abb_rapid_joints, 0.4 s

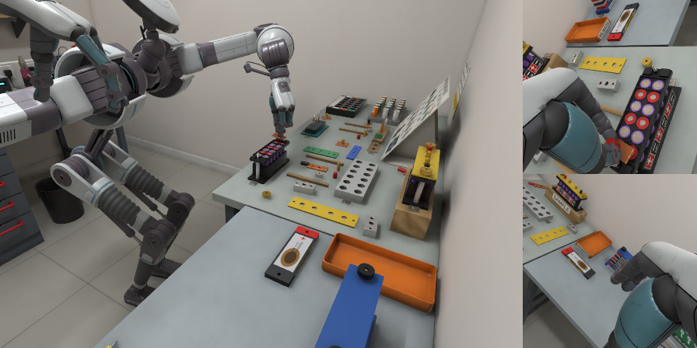R joints 147 111 -54 126 -72 102 -162, 341 -542 1161, 1 0 -100, 100 1 1, 119, tips 21 -14 152, 30 130 154, 6 130 155. L joints 142 43 -95 125 86 -60 27, 611 -2 927, -2 10 -99, -54 83 10, 0, tips 21 -45 153, 24 -72 155, 9 -56 79. Torso joints 269. Base. Camera 733 -971 1296, -16 86 -49, 98 20 2
T_ROB_R: MoveAbsJ [146.9,111.4,-53.8,125.9,-72.4,102.3,-162.0], vmax, fine, tool0;
T_ROB_R: g_MoveTo 119.0;
T_ROB_R: Set_thumb [21.3,-13.6,151.9];
T_ROB_R: Set_index [29.9,129.6,153.6];
T_ROB_R: Set_middle [5.7,130.3,154.5];
T_ROB_L: MoveAbsJ [141.7,43.2,-95.5,124.6,85.5,-60.2,27.5], vmax, fine, tool0;
T_ROB_L: g_MoveTo 0.0;
T_ROB_L: Set_thumb [21.3,-45.2,153.1];
T_ROB_L: Set_index [24.1,-71.7,154.8];
T_ROB_L: Set_middle [8.6,-56.0,78.7];
Set_torso [268.9];
Set_base [0.0,0.0,0.0];

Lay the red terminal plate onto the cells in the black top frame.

T_ROB_R: Set_thumb [21.2,-13.5,151.9];
T_ROB_R: Set_index [30.0,129.5,153.6];
T_ROB_L: MoveAbsJ [140.2,43.3,-95.8,124.6,84.5,-59.2,26.9], vmax, fine, tool0;
T_ROB_L: g_MoveTo 0.5;
T_ROB_L: Set_thumb [23.5,-58.7,149.0];
T_ROB_L: Set_index [26.0,-58.5,150.1];
T_ROB_L: Set_middle [8.6,-55.5,79.0];
Set_base [0.1,0.1,0.0];
